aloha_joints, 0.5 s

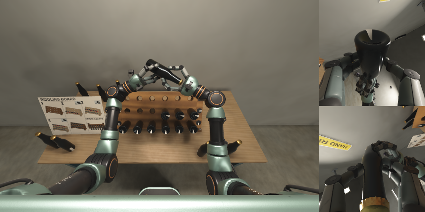R joints 12 -2 108 77 -57 159, 590 -39 516, 56 82 14, -45 44 -78, 43, tips 0 -30 145, 12 31 146, -12 29 146. L joints 23 -4 85 100 -62 82, 622 9 520, 37 -86 34, -41 18 89, 47, tips 0 32 145, 12 -32 147, -12 -33 147. Torso joints 867. Base. Head 0 52. Camera 131 0 862, 62 0 -79, 0 -100 0
[0.398, -0.072, 1.484, 1.742, -1.086, 1.433, 0.37, 0.000, 0.032, 0.145, 0.012, -0.032, 0.147, -0.012, -0.033, 0.147, 0.218, -0.030, 1.889, 1.345, -0.994, 2.782, 0.34, 0.000, -0.030, 0.145, 0.012, 0.031, 0.146, -0.012, 0.029, 0.146, 0.867, 0.000, 0.000, 0.000, 0.000, 0.900]

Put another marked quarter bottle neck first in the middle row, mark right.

[0.468, 0.017, 1.387, 1.824, -1.118, 1.326, 0.25, 0.000, -0.002, 0.132, 0.012, -0.005, 0.139, -0.012, -0.005, 0.139, 0.079, 0.236, 2.030, 1.509, -0.919, 2.737, 0.56, 0.000, -0.045, 0.145, 0.012, 0.045, 0.146, -0.012, 0.045, 0.146, 0.867, 0.000, 0.000, 0.000, -0.002, 0.900]
